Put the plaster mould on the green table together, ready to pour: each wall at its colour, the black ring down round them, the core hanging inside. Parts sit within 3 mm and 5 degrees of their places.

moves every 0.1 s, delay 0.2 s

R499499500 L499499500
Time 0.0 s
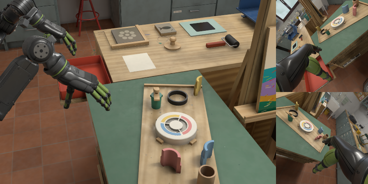C536 R461650440500600501599500512096t515488623i521606624m504606625r487607622l472604602e391646394 L420662536499600500401499488096t515512623i521394624m504394625r487393622l472396602e353650585

hold
L499497499
Re501498496 L499494499e500495500
R499500499 L499492499e500492500
Re501495492 L499491499e500491501
Re501495492 L499489500e500490500
Re501494492 L499487500e500488500
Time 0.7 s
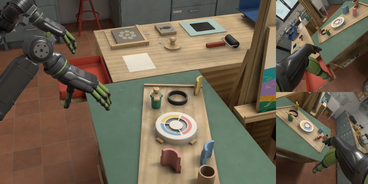C536 R461650440500600500599500512096t515488623i521606624m504606625r487607622l472604602e391645393 L420660536499600500401499488096t515512623i521394624m504394625r487393622l472396602e353648585

Re501493492 L498485500e500487500
Re501492491 L498483499e500484500
Re501491490 L499482499e500483500
Re501490490 L499481499e500481500
Re501490490 L499480500e500480500
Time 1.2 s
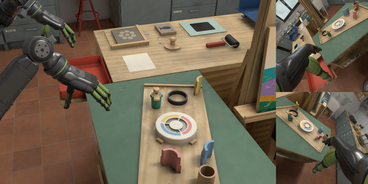C536 R461650440500600500599500512096t515488623i521606624m504606625r487607622l472604602e392641388 L420652536499600500401499488096t515512623i521394624m504394625r487393622l472396602e353641585

R498500500e501490490 L499478500e500480500
R498500500e501489491 L499477500e501480500
Re501489491 L499477499e501479499
Re501489492 L499477499e500478499
Re501489492 L499477500e500479499
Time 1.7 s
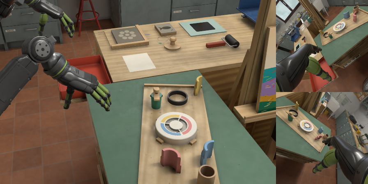C536 R461650440500600500599500512096t515488623i521606624m504606625r487607622l472604602e392635383 L420641536499600500401499488096t515512623i521394624m504394625r487393622l472396602e353630585

Re501489493 L499476500e501479499
Re501489493 L499476500e501479499
Re501488493 L498478500e500479500
Re501488494 L498478500e500479500
Re501488494 L499479500e500479500
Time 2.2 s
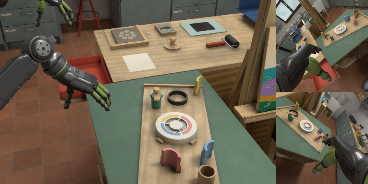C536 R461650440500600501599500512096t515488623i521606624m504606625r487607622l472604602e393629379 L420629536499600500401499488096t515512623i521394624m504394625r487393622l472396602e354618584

Re501488494 L499480500e500480500
Re501488495 L498481499e500481501
Re501488495 L499482500e500481501
Re501488496 L499483500e500482501
Re501490497 L498485500e501485501
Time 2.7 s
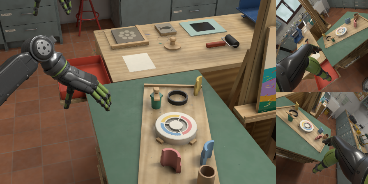C536 R461650440500600500599500512096t515488623i521606624m504606625r487607622l472604602e393621375 L420617536499600500401499488096t515512623i521394624m504394625r487393622l472396602e353605584

R498498500e501493498 L498487500e501488500
Re501495498 L499489500e501490499
L499491500e501492499
L498493499e501494499
L498495499e501496499
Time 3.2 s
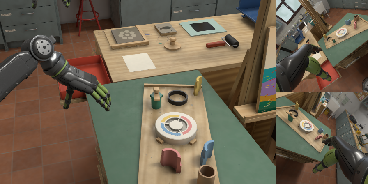C536 R461650440500600500599500512096t515488623i521606624m504606625r487607622l472604602e393618374 L420612536499600500401499488096t515512623i521394624m504394625r487393622l472396602e353600585

hold
hold
hold
B502499500
B508497499
B516494499
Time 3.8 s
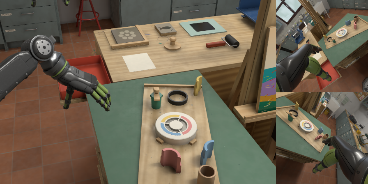C536 R461650440500600500599500512096t515488623i521606624m504606625r487607622l472604602e394617373 L420610536499600500401499488096t515512623i521394624m504394625r487393622l472396602e354598585

L503500499 B525490498
B533486497
B540483496
B545481496
B549480496
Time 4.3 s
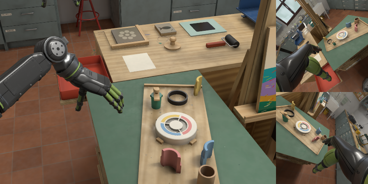C536 R473649435500600500599500511096t515488623i521606624m504606625r487607622l472604602e403617370 L432610532499600500401499489096t515512623i521394624m504394625r487393622l472396602e365598582

B552479496
B554478496
B555477495
B554478495
B552479495
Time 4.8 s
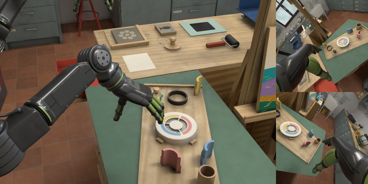C536 R501650425500600500600500510096t515488623i521606624m504606625r487607622l472604602e430617361 L463610522499600500400499490096t515512623i521394624m504394625r487393622l472396602e394598573

B548480496
B544482497
B537485497
B530488497
B522491498
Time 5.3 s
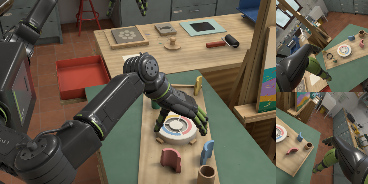C536 R530650413500600501600500508096t515488623i521606624m504606625r487607622l472604602e459617349 L493610510499600500400499492096t515512623i521394624m504394625r487393622l472396602e428598562

B514494499
hold
hold
hold
hold
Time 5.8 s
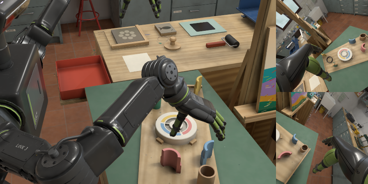C536 R536650410500600501600500508096t515488623i521606624m504606625r487607622l472604602e466617347 L500610507499600500400499492096t515512623i521394624m504394625r487393622l472396602e435598560

hold
hold
hold
hold
hold
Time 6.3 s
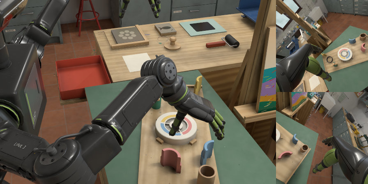C536 R536650410500600500600500508096t515488623i521606624m504606625r487607622l472604602e466617347 L500610508499600500400499492096t515512623i521394624m504394625r487393622l472396602e435598560

hold
R499499500
Lr500502500
Li501500500m501500500r500520501l501508504
Li502500500r501551487l503537506
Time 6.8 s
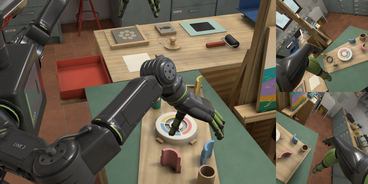C536 R536650410500600501600500508096t515488623i521606624m504606625r487607622l472604602e466617347 L499610508499600500400499492096t515512623i521394624m504394625r487394622l472396602e435598560

Li502500500m502500500r502561457l507560486
Lr502539448l506551460
Lr502513465l507523456
Lr501501488l501504475
Ll500500492
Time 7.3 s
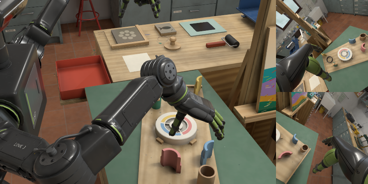C536 R536650410500600500600500508096t515488623i521606624m504606625r487607622l472604602e466617347 L499610508499600500400499492096t515512623i523394624m506394625r490460575l480461578e435598560

R498499500 L499500499t500495501i500507501m500506500r500499496l500499495
R494501498 L501506495500499500500t500488501i500515501m500512500
R488504496 L503513489500498500500t500486501i501514501m500512500l500500498
R482507494 L506521481500495500500t500487500i501511500m500512500
R476510492 L509527475500491500500t500488500i500511500m500512500
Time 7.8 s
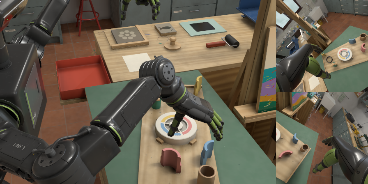C536 R534651410500600500600500508096t515488623i521606624m504606625r487607622l472604602e465617345 L500613506499600500400499491079t515501624i523408626m506405625r490460566l479461560e436598559

R471513490 L511535470500489500500t500487500i500510500m500512500
R468515489 L513540466500487499500t500488500i500511500m500512500e523496477
R466515489 L513542465500486499500t500497500i500501500m500501500e525496471
R466515490 L513541465500485500500t501487499i499507499m500506499r500500498l500500498e528498467
R466515490 L513541466499484500500t500497500i500503500m500504500r499500500l500500499e530501463
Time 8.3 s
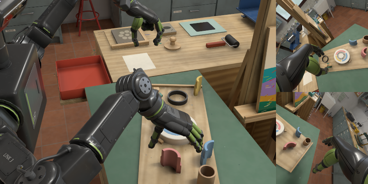C536 R521657405501600500600499508096t515488623i521606624m504606625r487607622l472604602e458621338 L506630491499600500404499473047t515484624i524423626m506421625r490460566l479461560e445597552

R466514490 L513541466499484499500r500500501l500500501e530504460
R466515490 L513542467500484499500t500492498i500505499m500505499r500500499l500499500e529508457
R467514491 L513542467500484500500t500501500i500499500m500501500r500500501l500500501e528512455
R472512492 L512542467500485500500i500498500e527516453
R478509494 L512541467500485499500r500500501e524519453
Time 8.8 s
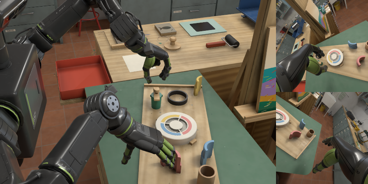C536 R501667398501600500600499507096t515488623i521606624m504606625r487607622l472604602e445628326 L515656471499600500418499443032t516475623i524428625m506427625r490460565l478461559e463600527

R484506497 L513542468499485499500e521524451
R489504499 L513543468499485499500e519530451
R494501500 L513542468500486500500e518542454
L512540469500487499500e516551457
L509536474500489499500e511553465
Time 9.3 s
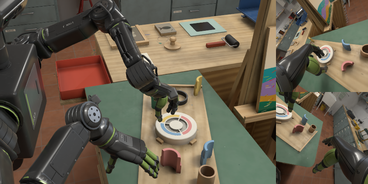C536 R494671396501600500600499507096t515488623i521606624m504606625r487607622l472604602e440630323 L522676454500600500434500424040t515480624i524425625m506426625r490460566l478461560e472610506

L507529480499492499500e506544471
L504520488499495500500e501528481
L502513493e500518486
L501507497e500513493
L500504499500500499500e500510496
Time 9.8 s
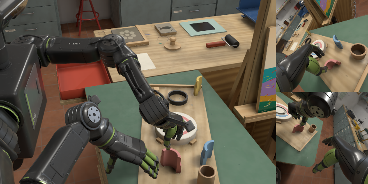C536 R494671396500600500600500507096t515488623i521606624m504606625r487607622l472604602e440630323 L527693443499600500447500415040t515480624i524425625m506426625r490460566l478461560e477635488

R499499501 Le500509499
hold
hold
L498499501
hold
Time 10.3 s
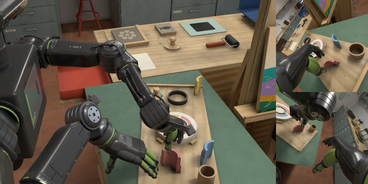C536 R494671396500600500600500508096t515488623i521606624m504606625r487607622l472604602e440631323 L527695442500600500447500415040t515480624i524425625m506426625r490460566l478461560e478638488

R498498501
R498498502
R498498502
hold
hold
L501506502t500495500i500505500m500505500
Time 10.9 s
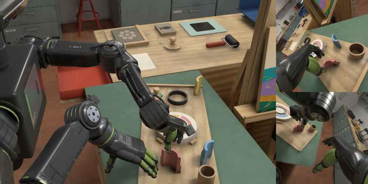C536 R493670396500600500600500507096t515488623i521606624m504606625r487607622l472604602e440630323 L527695442500600500447500415040t515480624i524425625m506426625r490460566l478461560e478638488

L503513503500501501500
L503518503t500495500i500505500m500505500e500516498
L502519502t500496500i500505500m500505500e499520497
L500516502t499496500i500505500m500505500e499515499
L499509501t499496500i500505500m500505500e499507498
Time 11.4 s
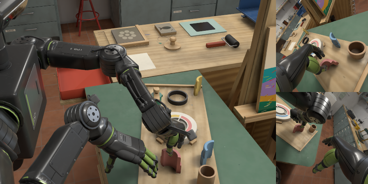C536 R493671396500600500600500507096t515488623i521606624m504606625r487607622l472604602e440631323 L528702443499600500447500415027t516474624i524432625m506433625r490460566l478461560e478644487

L499504501t500496500i500505500m500505500e499504498
Lt500496500i500505500m500505500
L498499501t500496500i500505500m500505500
Lt500496500i500505500m500505500
L499499501t500496500i500505500m500505500
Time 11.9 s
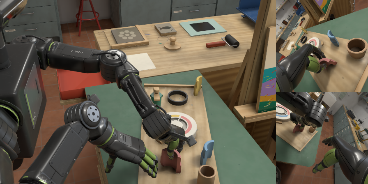C536 R493670396500600500600500508096t515488623i521606624m504606625r487607622l472604602e440630323 L528705443499600500447500415013t515468624i524440626m506440626r490460566l478461560e478646487

Lt500496500i500506500m500505500
Lt500501500i500506500m500500499
Lt501494498i499503499m500503498l501500499
L498498501t502485495i498505497m500506497r500500497l501500497
L498496501t502477492i498508496m499510496
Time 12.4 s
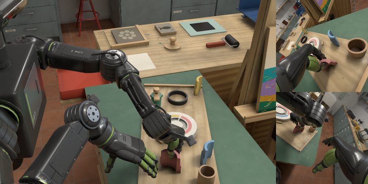C536 R493670396500600500600500508096t515488623i521606624m504606625r487607622l472604602e440630323 L528705443499600500447500415008t515467625i524445626m506444625r490460566l478461560e478646487

L499491501i498510495m499510495r500500497l501500497
L499487501t502479492i497512495m499511495r500500497l501500497
L499484501r500500497
L499483501r500500497l500500498
L499485501m500510495r500500497l500500498
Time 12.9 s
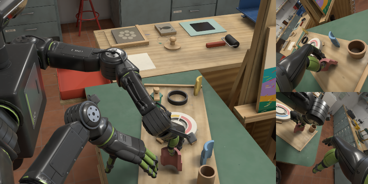C536 R493670396500600500600500507096t515488623i521606624m504606625r487607622l472604602e440630323 L528701443499600500447500415005t515464624i523444625m505445625r490460561l479461555e478644488

L499488502
L498493502r500499498l500499498
hold
hold
Lr499499499l500499499
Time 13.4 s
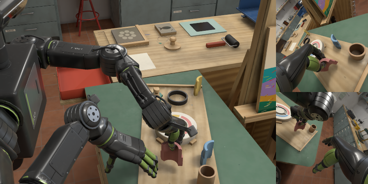C536 R493670396500600500600500508096t515488623i521606624m504606625r487607622l472604602e440630323 L528696443499600500447500415005t515464624i523444625m506445625r491460558l479460552e478642488

hold
L499498500
L500496504500501500500r500499499l500499499
L502493509499503500500
L506492517498508500500
L508492524497515499500
L510492530497521499500
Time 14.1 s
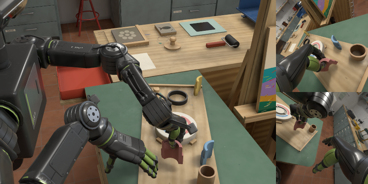C536 R493670396500600500600500507096t515488623i521606624m504606625r487607622l472604602e440630323 L529695445499600500444499417005t515464624i523444625m506445625r490458556l478458551e478641490

L511492534496526500500e499491555
L512493535496528500500e495492556
L512494534495529500500
L512495533495529501500
L513496534496529501500
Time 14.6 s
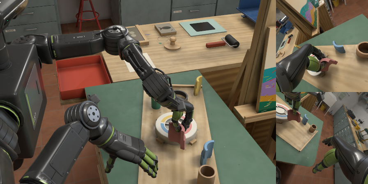C536 R493670396500600500600500508096t515488623i521606624m504606625r487607622l472604602e440631323 L536692461498600494414495450005t515464624i523444625m506445625r490458556l478458551e478637516

L513498534496529501500
L513498535496529502500
L512499533497526502500e489505523
L511500528497521502500
L508501522498515501500t501480492r500499500
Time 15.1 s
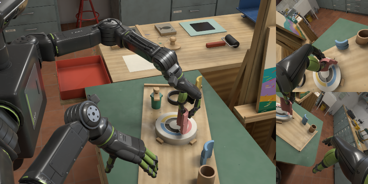C536 R493670396500600500600500508096t515488623i521606624m504606625r487607622l472604602e439631323 L543691479489599489401489501005t515464624i523444625m506445625r490458556l478458551e471641540

L505502517499508500500
L503502511
L501502506
L499501502
L499500501
